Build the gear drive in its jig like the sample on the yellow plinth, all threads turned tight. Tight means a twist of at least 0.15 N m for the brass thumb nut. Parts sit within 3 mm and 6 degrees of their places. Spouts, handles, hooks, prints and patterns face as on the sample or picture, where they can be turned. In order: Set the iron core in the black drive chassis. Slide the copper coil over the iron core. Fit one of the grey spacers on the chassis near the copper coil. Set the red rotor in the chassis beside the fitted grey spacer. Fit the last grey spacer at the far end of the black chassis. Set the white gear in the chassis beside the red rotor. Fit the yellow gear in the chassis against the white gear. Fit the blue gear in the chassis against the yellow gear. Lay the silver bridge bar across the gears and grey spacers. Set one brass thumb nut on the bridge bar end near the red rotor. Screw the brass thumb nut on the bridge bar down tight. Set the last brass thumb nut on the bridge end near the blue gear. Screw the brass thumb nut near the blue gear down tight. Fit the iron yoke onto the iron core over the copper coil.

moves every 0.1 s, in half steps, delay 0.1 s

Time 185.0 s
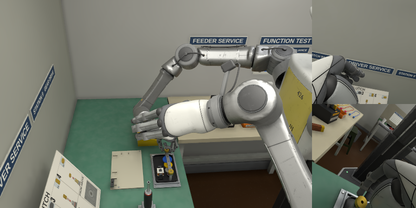C534 R519726482503600500600497495019t516532634i526568636m507568636r489543571e539620521 L503596372468567567591503541103t509510633i525388635m507387635r489387631e584618291

Rt501512497i499496498m499496498r500500497
Rt501514496i499495498m499495498
Rt501510497i499496498m500496498r500500497
R504498502500502500500t501510497i499494498m500495498r500500497
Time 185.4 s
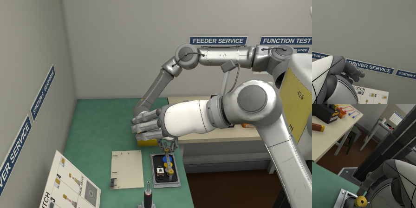C534 R518726482503600500600497495017t516535634i526568635m506568635r489543568e539620521 L503596372468567567591503541103t509510633i525388635m507387635r489387631e584618291

R504498502500520500500t500510497r500500497
R503498503500546500500t500510498i499494499r500500497
R501500504500574500500t500510498r500501497e522504557
R501500504498596501500t500511497r500501497
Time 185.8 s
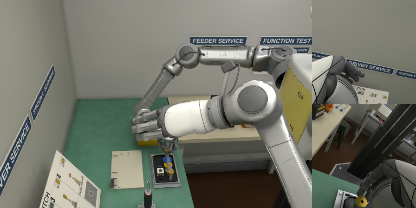C534 R519726482503600499594497465016t516535634i526567635m507567635r489544564e541621528 L503596372468567567591503541103t509510633i525388635m507387635r489387631e584618291

R503500503498606501500t501512496i499493498m500494498r500501497
R504500505498608501500t501513496i498492498m500493498
R504500505498608501500t501514495i498492497r500501498
R504500502498610501500t501514495
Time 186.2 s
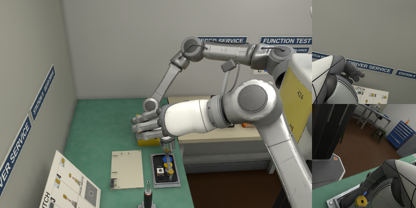C534 R519726482501600498535498406016t516535634i526567635m507567635r489545561e551620547 L503596372468567567591503541103t509510633i525388635m507387635r489387631e584618291

R504500502497610503500t500514496m500493497r499502499
R504498502497610503500t500514496i499492498
R504498502498608501500t500515496
R503500500498608501500t500514496
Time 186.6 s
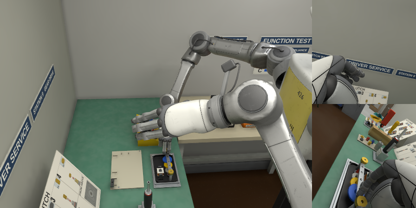C534 R519726482499600497459497409016t516535634i526567635m507567635r488547560e562619561 L503595373468567567591503541103t509510633i525388635m507387635r489387631e584618291

R503500497498608501500t500514496
R504498499500610503500t500515496m499494498
R502498499500610503500t500515495
R502500499501608502500t500515496e488562473
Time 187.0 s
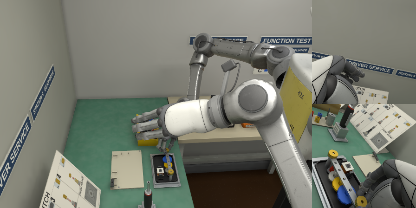C534 R519726482498600498406497465015t516534634i526566635m506566635r488547560e566626563 L503595373468567567591503541103t509510633i525388635m507387635r489387631e583618291

R502500499501608502500t500515495m500495498
R500500497503608503500t500515495e467572439
R500500497504608502500t500516495e462570427
R500498497503604500500t500512497i499495499m500497499
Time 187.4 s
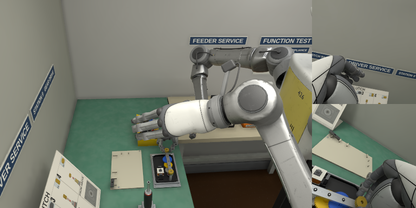C534 R519726482497600500405497532015t516534634i526566635m507566635r488547560e561640553 L503596372468567567591503541103t509510633i525388635m507387635r489387631e583618291

R502498499503576500500t500504499i500499500m500499500e478550443
R500498500503544500500t500501500i500501500m500501500
R500500500503520500500t500499500
R501500502i500501500m500501500
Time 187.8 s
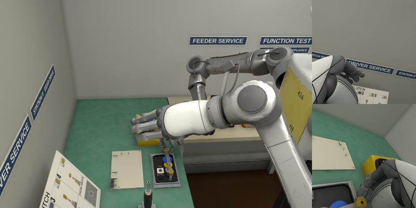C534 R519726482498600502424497565018t515532635i526567635m507567635r488547560e558647545 L503596372468567567591503541103t509510633i525388635m507387635r489387631e583618291

Rt500500499i500502500m500501500
Rt500498500i500504500m500503500
Rt499495500i500507500m500506500r500499503
Rt499494500r501497507
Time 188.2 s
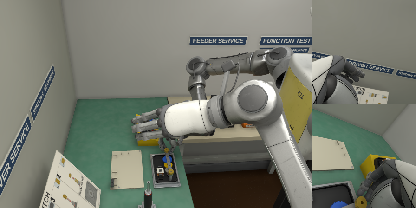C534 R519726482498600502424497565027t515529634i526572635m507571635r489546562e558647545 L503596372468567567591503541103t509510633i525388635m507387635r489387631e583618291

Rt500497500m500504500r501497507
R503496500498496501500r500498507
R503488500498476501500
R503478500500450500500r500500503e506456535
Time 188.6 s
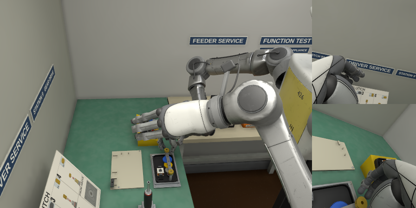C534 R519725481497600502420497560031t515527634i526574636m507574635r489543570e558646547 L503596372468567567591503541103t509510633i525388635m507387635r489387631e583618291

R503480503500418500500e515434555
R503488503498394501500e530426569
R504496505498382501500e538422573
R504498505500378500500
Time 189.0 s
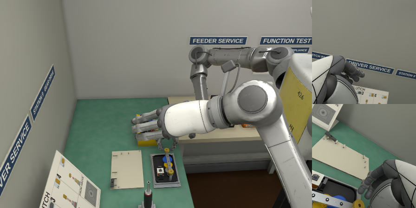C534 R519723481496600500400496496031t515527634i526574636m507574635r489544571e563632559 L503596372468567567591503541103t509510633i525388635m507387635r489387631e584618291

R502498506499378498500e527428545
R501496504497378500500
R501496504497378500500
R501498504499378498500
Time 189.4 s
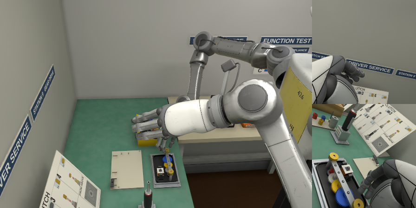C534 R519723482497600498439496421031t515527634i526574636m507574635r489544571e566619564 L503596373468567567591503541103t509510633i525388635m507387635r489387631e583618291

R500498503499380498500
R498496501500380497500e439488434
R498496501500378497500
R498498501502378499500
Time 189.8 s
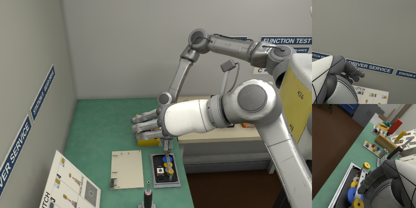C534 R519723482500600496532496405031t515527634i526574636m507574635r489544571e555615553 L503596373468567567591503541103t509510633i525388635m507387635r489387631e584618291

R500498500502380499500
R499498498503380497500
R499498498503378497500e438506371
R500502497504384499500e453514385
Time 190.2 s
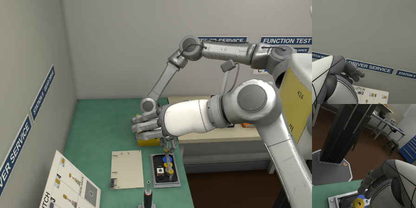C534 R519723482502600497588497453031t515527634i526574636m507574635r489544571e543617532 L503596373468567567591503541103t509510633i525388635m507387635r489387631e584618291

R500508497503414500500
R502518499503450500500t500502500i499498500m500499500
R501512502502478499500t501505500i499494500m500496500
R504504502t501505500m500492500
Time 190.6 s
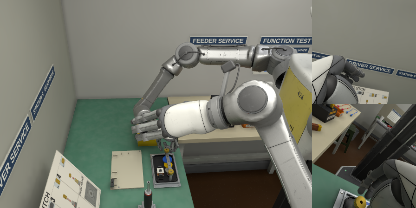C534 R518726482503600499600497494027t515529634i525572636m507573635r489544571e539620521 L503596372468567567591503541103t509510633i525388635m507387635r489387631e584618291

Rt501505500i500494500m500496500
R503500500501500502500t501504500i500495500m500496500
Rt501504500m500501500
Rt500502499i500498499m500498499
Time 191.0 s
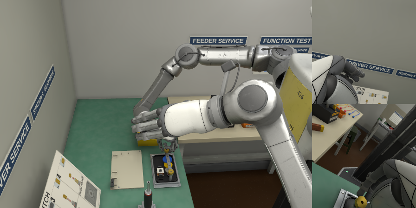C534 R519726482503600500600497494018t516533634i526567636m507568635r489544571e539620520 L503596372468567567591503541103t509510633i525388635m507387635r489387631e584618291

R501498502t501508497i499495498m500496498r500500498
Rt501514495i499492497m500493497r500500497
Rt501514496r500500497
Rt501513496i499491497r500500497
Rt501513496r500500497
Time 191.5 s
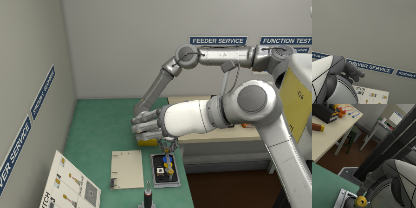C534 R519726482503600500600497494016t516535633i526567635m507567634r489544568e539620520 L503596372468567567591503541103t509510633i525388635m507387635r489387631e584618291

R501498502500504500500t501513496r500500497
R501498502500522500500t501513496r500501497
R503498503500544500500t501513496r500501497
R503500503498572501500t501513496r500501497
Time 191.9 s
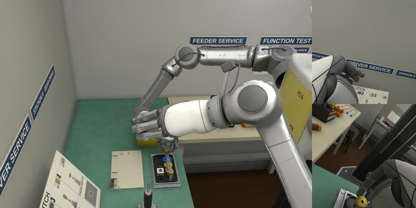C534 R518726482503600500599497484016t516535633i526566635m507567634r489544564e540621524 L503596372468567567591503541103t509510633i525388635m507387635r489387631e584618291

R504500505498594501500t501513496
R503498503498606501500t501513496r500501498
R503500503497610500500t501513496
R503500503497610500500t501513496r500502499
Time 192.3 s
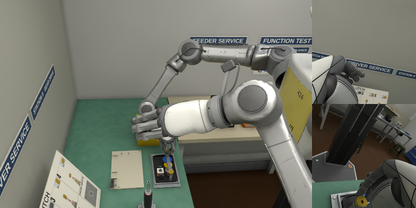C534 R519726482502600499567498426015t516535633i526566635m507567634r489545561e548621543 L503596372468567567591503541103t509510633i525388635m507387635r489387631e584618291

R504498502497608503500t501513497
R504498502497608503500t501513497
R504498502498610501500t501513496
R503500500498610501500t501513496m500495499
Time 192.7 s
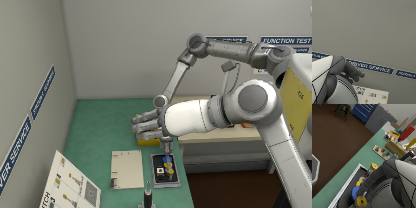C534 R519726482500600497496497400015t516535634i526566635m507567634r489547560e560620559 L503596373468567567591503541103t509510633i525388635m507387635r489387631e584618291

R504500499498608501500t501513496
R504498499500608503500t501513496
R503500497500608503500t501514496
R503500497500608503500t501514496
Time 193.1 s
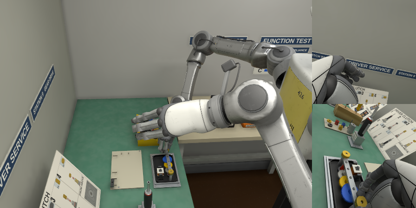C534 R519726482498600498426497432015t516534634i526566635m507567635r489547560e565622563 L503595373468567567591503541103t509510633i525388635m507387635r489387631e583618291

R502500499500608503500t501514496i498493498
R502500499501608502500t501515495e473562455
R502500499501608502500t501515495
R500500497503608500500t501514496e463568429
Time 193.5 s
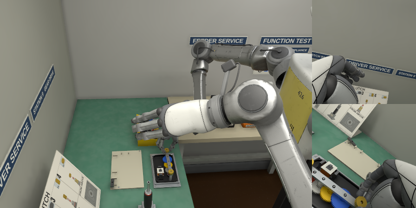C534 R519726482497600499400497504016t516534634i526566635m507566635r489547560e562635556 L503595372468567567591503541103t509510633i525388635m507387635r489387631e583618291

R500500497503602500500t501511497i499495498m500497499
R500500497503574500500t500504499i500498499m500499499e477548441
R502500499501544502500t500500499i500501500m500501500
R500498500501520502500t500499500
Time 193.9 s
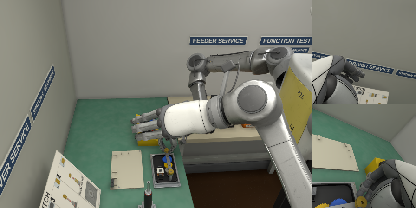C534 R519726482497600501421497561017t516533634i526566635m507567635r489547560e557645546 L503596372468567567591503541103t509510633i525388635m507387635r489387631e583618291

Ri500501500m500501500
Rt500499500i500501500m500501500
Rt500498500i500503500m500503500
Rt499495500i500507500m500506500r500499503
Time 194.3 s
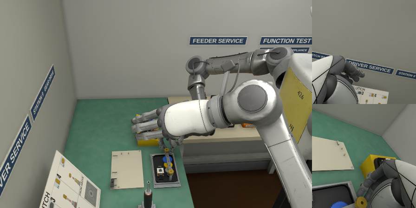C534 R519726481497600502425496566020t515531634i526567635m507568635r489547560e557646545 L503596372468567567591503541103t509510633i525388635m507387635r489387631e584618291

Rr500497506
Rt500498500r500497507
R504494502500486500500r500498507
R504484502500464500500
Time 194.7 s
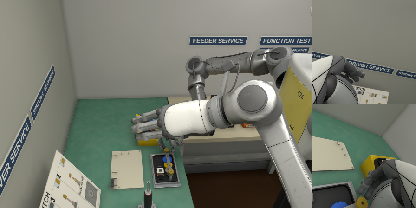C534 R519726481497600502422496563030t515527634i526574635m507574635r489544568e557645545 L503596372468567567591503541103t509510633i525388635m507387635r489387631e584618291

R503478503500434500500r500500503e510444546
R503484503500404500500e522428563
R503492503500386500500r500500501e532420572
R504496505499380498500e538424567
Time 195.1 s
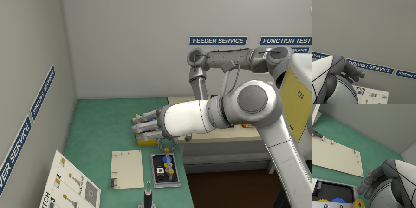C534 R519723481496600502401496517030t515527634i526574635m507574635r489544571e561632557 L503596372468567567591503541103t509510633i525388635m507387635r489387631e584618291

R502498506497380500500
R502498506497380500500e524442535
R501498504499378498500
R501498504499378498500
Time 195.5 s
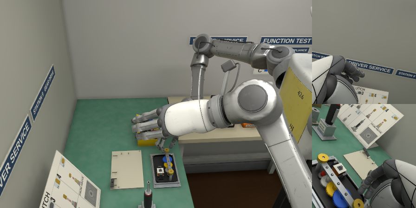C534 R519723482497600499431497428030t515527634i526574635m507574635r489544571e565619564 L503595373468567567591503541103t509510633i525388635m507387635r489387631e584618291

R500498503497380497500
R500498503497380497500
R498496501500378497500e438502429
R498498501500378497500
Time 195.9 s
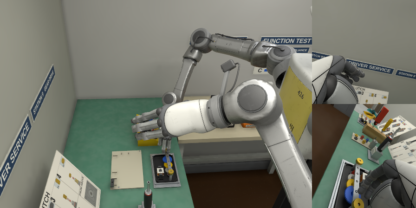C534 R519723482499600496510496401030t515527634i526574635m507574635r489543571e557616555 L503596373468567567591503541103t509510633i525388635m507387635r489387631e583618291

R500498500502380499500
R499496498502380499500e430510386
R500498497503380497500
R499500496503378497500
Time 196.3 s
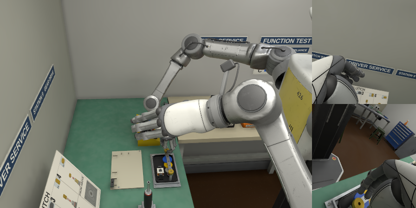C534 R519723482501600497576497435030t515527634i526574635m507574635r489544571e544618535 L503596373468567567591503541103t509510633i525388635m507387635r489387631e583618291

R500506497503398500500
R502514499503434500500
R503514500502466499500t500503500i499498500m500497500
R504508502502486499500t501506500i499494500m500494500
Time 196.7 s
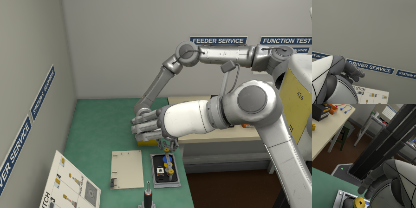C534 R518725482503600499600497491030t515527634i526574635m507574635r489544571e539620521 L503596372468567567591503541103t509510633i525388635m507387635r489387631e583618291

Rt501509500i500491500m500491500
Rt501503500i500496500m500496500
Rt500498500i500496500m500501500
Rt500503499i499499499m499498499
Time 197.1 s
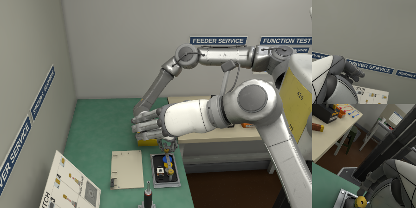C534 R519726482503600500600497494019t516533634i526568635m507568635r489544571e538620520 L503596372468567567591503541103t509510633i525388635m507387635r489387631e584618291

Rt501510498i499496499m499495499r500500498
Rt501511497i499495498m500494498r500500497
Rt500509497r500500497
Rt500509497i499494498m500495498r500500497
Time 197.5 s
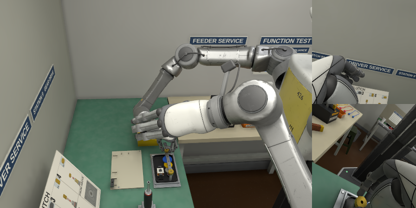C534 R519726482503600500600497494016t516534634i525567635m507567635r489544569e538620520 L503596372468567567591503541103t509510633i525388635m507387635r489387631e583618291

R503498503500512500500t500509498r500500497
R503498503500532500500t500509498r500500497
R503500503500560500500t500509498r500501497
R503500503498586501500t500510497m500495498r500501497
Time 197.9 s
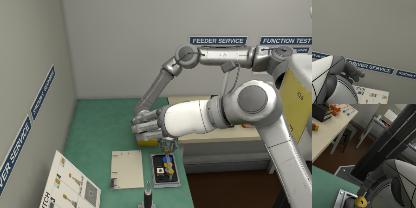C534 R519726482503600500598497479016t516534634i525567635m507567635r489544565e540621526 L503596372468567567591503541103t509510633i525388635m507387635r489387631e583618291

R501500504498602501500t500512497i499494499m500494498r500501497
R503500503498606501500t500513496i499493498r500501497
R503500503498608501500t500514496i499492498m499493497
R505500503498608501500t500513496r500501499
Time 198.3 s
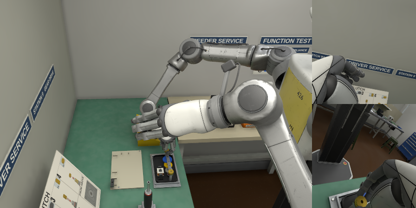C534 R519726482502600498551497414016t516535634i526567635m507567635r489545561e550620545 L503595372468567567591503541103t509510633i525388635m507387635r489387631e584618291

R504500502498610501500t500513496r500501499
R504500502498610501500t500513496
R504500502497608503500t500514496m500494498
R503498500497608503500t500514496
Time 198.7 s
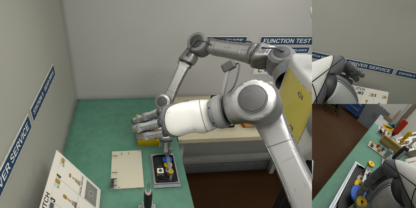C534 R519726482500600498485498401015t516535634i526567635m506566634r489546560e561619560 L503596372468567567591503541103t509510633i525388635m507387635r489387631e583618291

R503500500498608501500t500514496
R503500500500608503500t500514496
R503500497500608503500t500514496
R503500497501610502500t500514496
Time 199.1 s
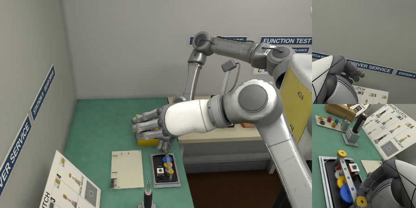C534 R519726482498600497420497439015t516534634i526566635m506566635r489546560e566624563 L503595372468567567591503541103t509510633i525388635m507387635r489387631e583618291

R502500499501608502500t500515496e478560461
R502500499501608502500t500515495
R500500497501608502500t500515495e466570435
R500500497503608500500t500515495i499494498
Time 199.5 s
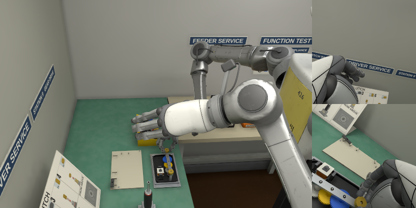C534 R519726482497600499401497513015t516534634i526566635m506565635r489546560e561637555 L503596372468567567591503541103t509510633i525388635m507387635r489387631e583618291

R502500499504590502500t500508498i499497499m500498499e470560431
R502500499504560502500t500500501i500501500m500499500
R500498500503530500500t500499500m500501500
Ri500501500
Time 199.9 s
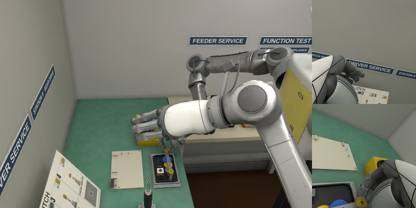C534 R519726482497600502423497563018t516532635i526567635m506566635r489546560e557646546 L503596372468567567591503541103t509510633i525388635m507387635r489387631e583618291

Rt500500499i500501500m500501500
R503500500500502500500t500499500i500502500m500502500
Rt499496500i500505500m500505500r500500501
Rt499495500i500506500m500506500r500498505
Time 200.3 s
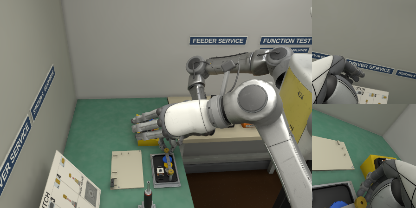C534 R519726481498600502425497566022t515530634i526569635m506569635r489546560e557647545 L503596372468567567591503541103t509510633i525388635m507387635r489387631e583618291

Rt499497500r500499506
R501498502m500503500r500499506
R501492502501488502500r500499506
R503482500501466502500
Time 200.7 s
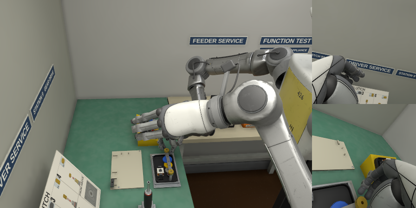C534 R519726481498600502424497565030t515527634i526574635m506574635r489545567e557646545 L503596372468567567591503541103t509510633i525388635m507387635r489387631e583618291

R504480502500440500500r500499503e509448542
R503486503499414498500e519432560
R503494503497398500500r500500501e531430568
R504496505497390500500
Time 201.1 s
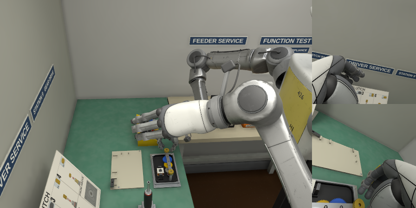C534 R519723481497600502403496522030t515527634i526574635m506574635r489543571e561634556 L503596372468567567591503541103t509510633i525388635m507387635r489387631e584618291

R504496505497390500500e534430555
R504498505499390498500
R501498504499390498500
R500498503497390500500
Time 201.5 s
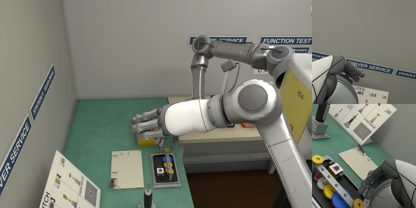C534 R519723481497600499415497447030t515527634i526574635m506574635r489544571e566621564 L503595373468567567591503541103t509510633i525388635m507387635r489387631e584618291

R500498503497390500500
R500498503499392498500
R500498503500390497500e453484451
R498498501500390497500
